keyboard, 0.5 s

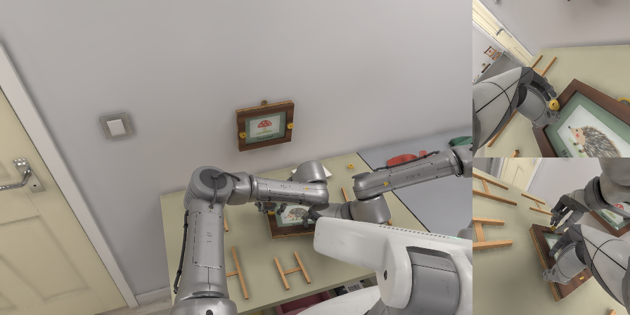R 223 858 635, -17 98 12, -79 -21 58, 19, tips 14 26 134, 17 76 135, 7 47 80, -11 43 72. L 92 847 711, -2 100 0, 97 2 -24, 33, tips 15 -27 134, 26 -76 135, 7 -75 135, -11 -43 71. Base. Camera 898, -3 65 76, 100 4 0

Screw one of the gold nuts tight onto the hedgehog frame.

R> x1 L> f5 q23 z2
